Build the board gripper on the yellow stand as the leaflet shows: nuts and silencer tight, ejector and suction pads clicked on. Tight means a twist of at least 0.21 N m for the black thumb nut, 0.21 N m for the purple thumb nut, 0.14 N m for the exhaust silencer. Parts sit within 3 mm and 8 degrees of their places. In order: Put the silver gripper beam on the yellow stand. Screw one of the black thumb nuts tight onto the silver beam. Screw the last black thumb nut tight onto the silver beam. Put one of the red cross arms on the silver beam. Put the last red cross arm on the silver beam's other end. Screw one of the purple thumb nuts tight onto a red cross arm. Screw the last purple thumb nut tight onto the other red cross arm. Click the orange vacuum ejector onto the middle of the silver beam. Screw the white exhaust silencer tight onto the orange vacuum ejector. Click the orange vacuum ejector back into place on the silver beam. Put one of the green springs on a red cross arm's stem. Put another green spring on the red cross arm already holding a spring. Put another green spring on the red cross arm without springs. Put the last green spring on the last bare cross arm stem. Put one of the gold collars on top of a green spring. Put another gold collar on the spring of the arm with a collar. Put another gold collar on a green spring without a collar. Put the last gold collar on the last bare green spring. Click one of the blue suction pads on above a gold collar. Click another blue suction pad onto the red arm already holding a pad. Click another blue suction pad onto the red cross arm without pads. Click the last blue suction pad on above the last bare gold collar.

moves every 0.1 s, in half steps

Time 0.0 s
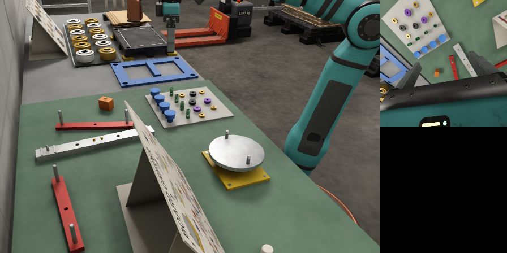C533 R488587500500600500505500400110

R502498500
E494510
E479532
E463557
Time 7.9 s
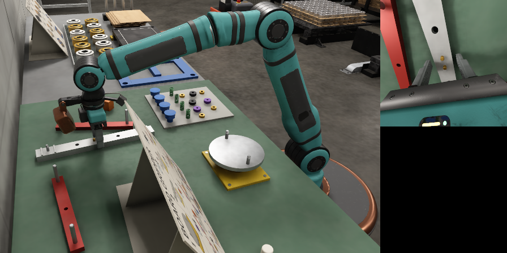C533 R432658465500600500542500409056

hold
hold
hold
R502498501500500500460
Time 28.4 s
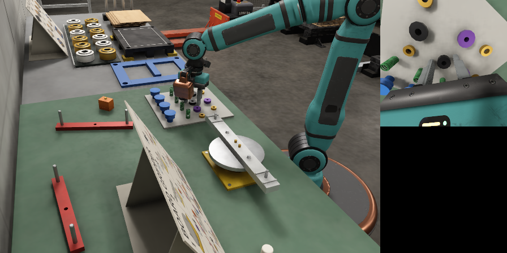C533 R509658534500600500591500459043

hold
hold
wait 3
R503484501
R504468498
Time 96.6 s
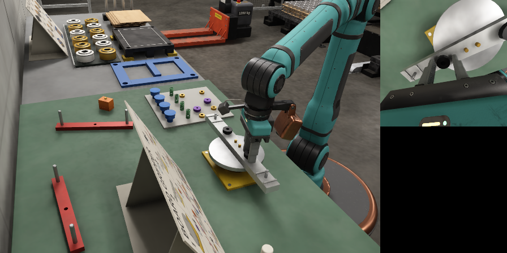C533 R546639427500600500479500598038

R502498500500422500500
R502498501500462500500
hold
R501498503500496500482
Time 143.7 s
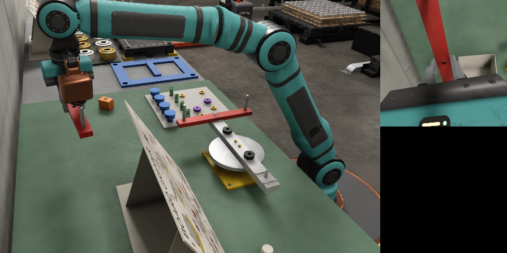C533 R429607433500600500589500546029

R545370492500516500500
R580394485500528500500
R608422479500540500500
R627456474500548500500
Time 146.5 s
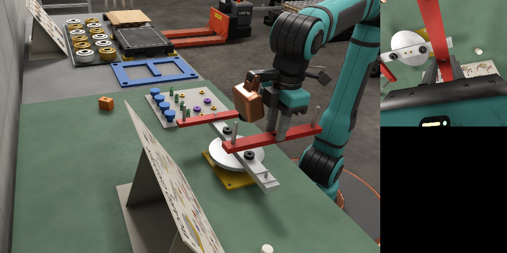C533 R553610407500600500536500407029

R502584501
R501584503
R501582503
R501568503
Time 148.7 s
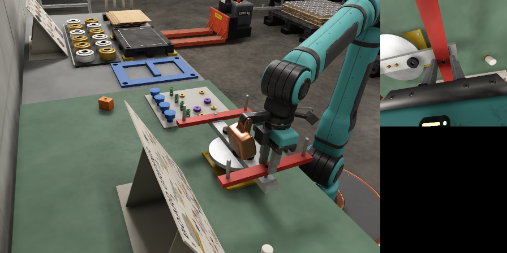C533 R553633407500600500536499407030

R501524503
hold
hold
hold
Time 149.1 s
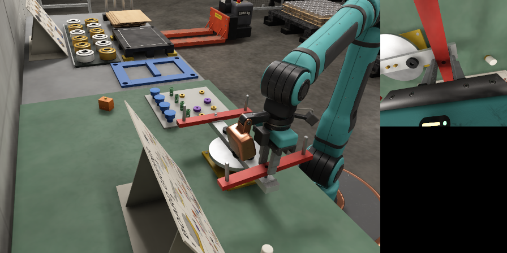C533 R553633407500600499536499407030

R503512503
R503502503
R503492503
R503486503
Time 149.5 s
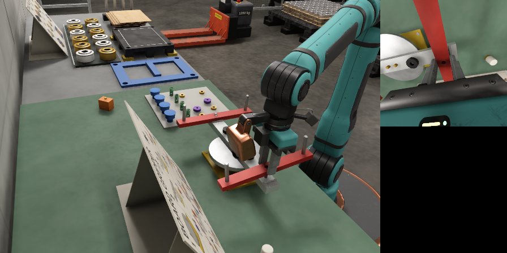C533 R553633408500600500536500407029

R503484503
hold
hold
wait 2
R504498501
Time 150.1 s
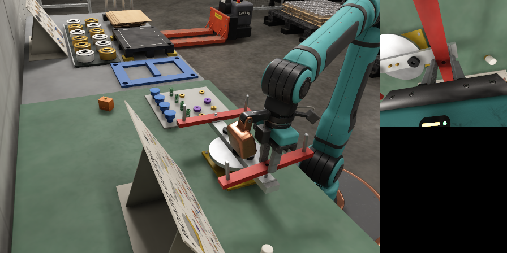C533 R553632408500600500536500407029

R504504500
R504512500
R504518500
R502518501
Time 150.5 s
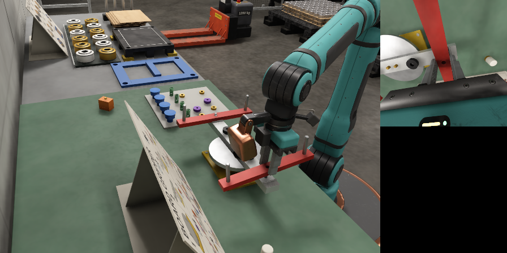C533 R553634407500600500536500407029

R502514501
R501508503
hold
hold
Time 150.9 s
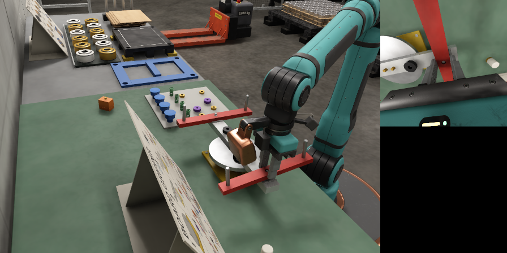C533 R553636407500600500536500407029

hold
R502500501
R502506501
R501510503
R501514503
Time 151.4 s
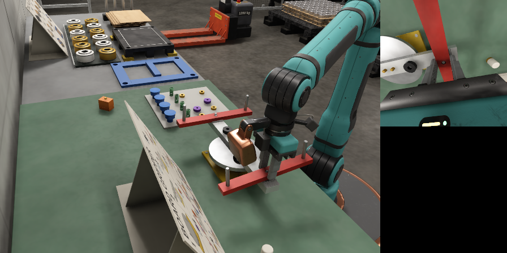C533 R554637407499600500536500407029

R501514503
hold
hold
R502506501501500498514
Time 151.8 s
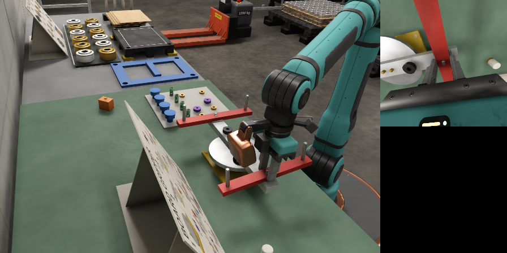C533 R553638407499600500536500407031

hold
hold
hold
hold
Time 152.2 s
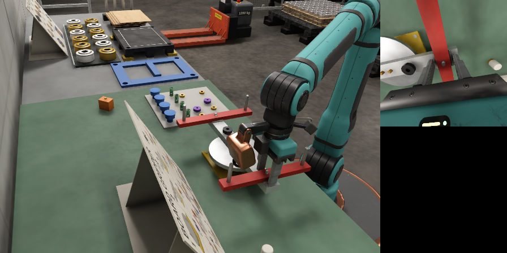C533 R554639407500600500536500407044

R501498503
hold
hold
R502496501
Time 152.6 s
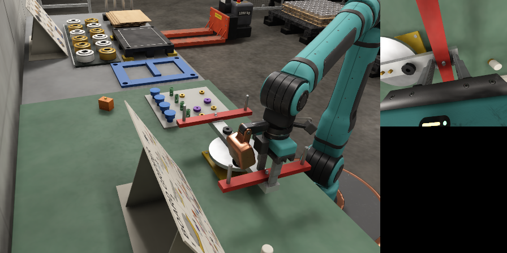C533 R553639407500600500536500407044

R502484501
R500470506500498500500
R492454527500488500500
R484444552500476500500
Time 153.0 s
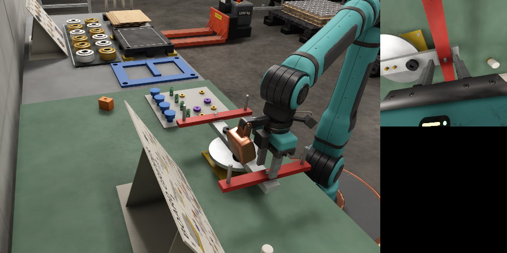C533 R553636408500600500538500407044

R471454586500460500500
R462470612499446502500
R457486629500438500500
R454494634500436500500
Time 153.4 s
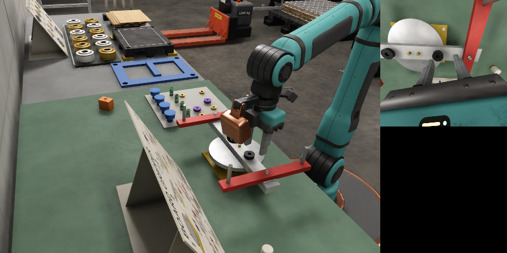C533 R547630426500600500564499423044

R453496638500434500500
R453498638501434501500
R454498640501434501500
R452496639501434502500
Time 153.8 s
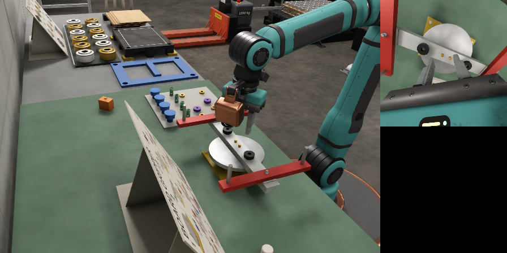C533 R539630448501600499587499451044

R453498640501434502500
R451498639501434502500
R453498639503434501500
R452498639502434501500
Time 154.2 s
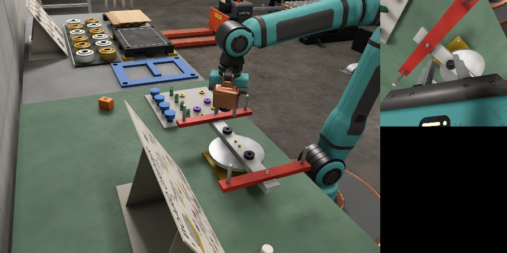C533 R532630467500600499598499481044

R453498639502434502500
R453498639502434502500
R453498640502434502500
R451498640504434500500
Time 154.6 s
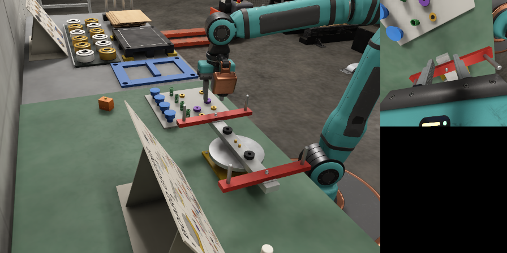C533 R524629492500600498597500522044

R453502638504434501500
R454512635504436501500
R459534624502442501500
R465560608502450501500
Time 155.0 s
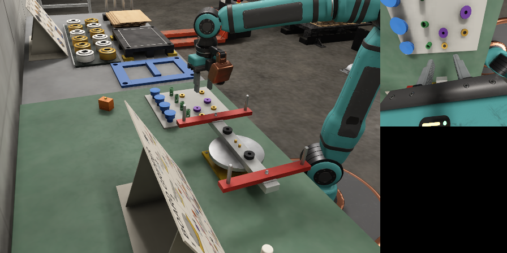C533 R516632513500600499584501554044

R475584578503464499500
R483594549503476499500
R493584525
R500564510
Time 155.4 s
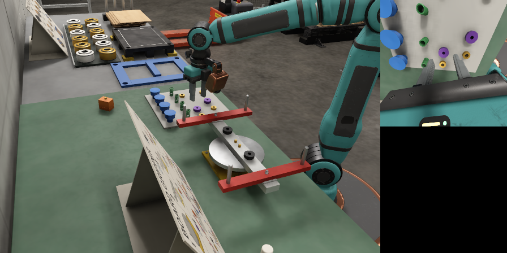C533 R513646521501600499576500565044

R502536504
R503516500
hold
hold
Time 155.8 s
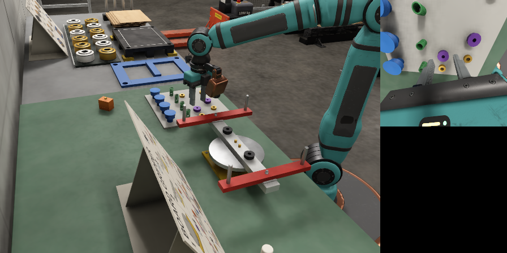C533 R513650521501600500576500565044

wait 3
R501498498
hold
hold
R503504497
R503514497
R503528497
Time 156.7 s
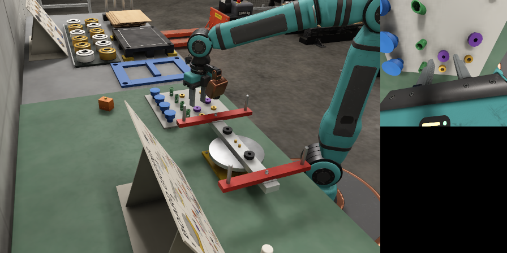C533 R513651521501600500576500565044

R501540498
R503540500
R503532500
R503518500
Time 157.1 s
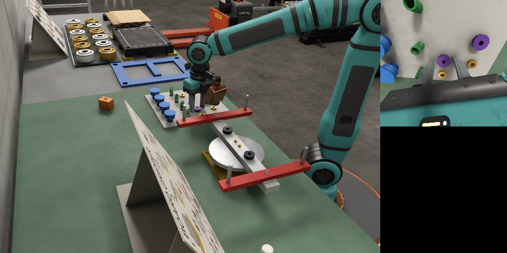C533 R513657521501600500576500565044

hold
hold
hold
R501498498500500500476
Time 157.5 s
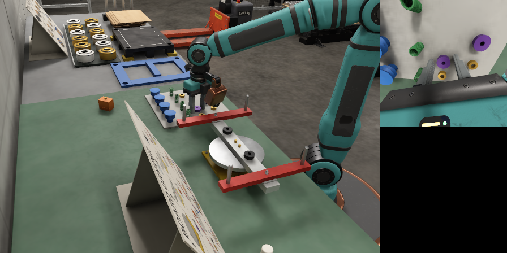C533 R513658521501600500576500565043

hold
hold
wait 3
R503484500
R503468497
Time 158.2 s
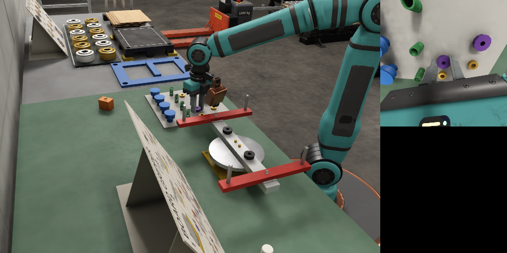C533 R513658521501600500576500565028

R507440482500494503500
R513418464502484501500
R522412432500468500500
R531418404500456500500
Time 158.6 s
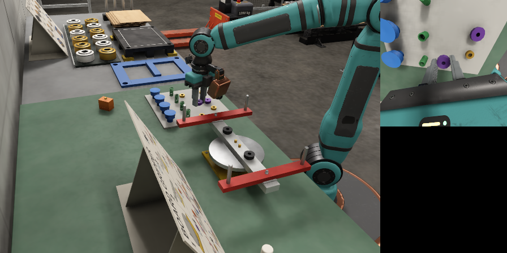C533 R515647516500600500571500570028

R537426384500448500500
R539430375498444501500
R541432371497442500500
R539436373497442499500
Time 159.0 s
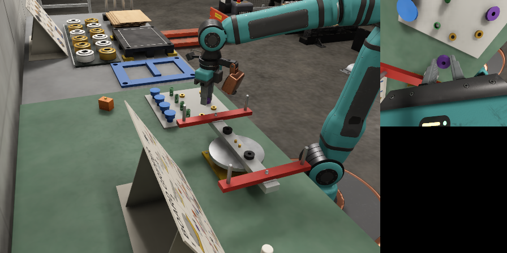C533 R520636497500600501547500588028

R537446378499444498500
R534462392499450498500
R525490424497466499500
R515514457498480501500
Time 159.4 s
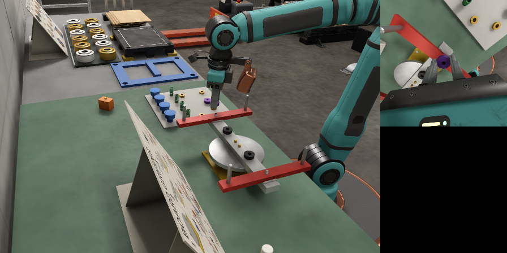C533 R525629479500600501521499598028

R506518482498492500500
R503512495
hold
hold
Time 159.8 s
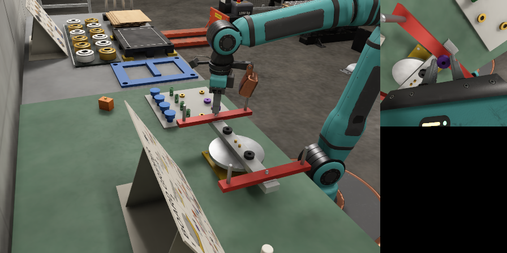C533 R526632477500600500518500598028

hold
R504506501
R504512501
R504518501
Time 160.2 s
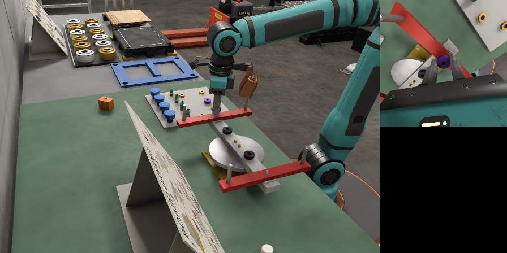C533 R526633477500600500518500598028

R502518500
R502514500
hold
hold
hold
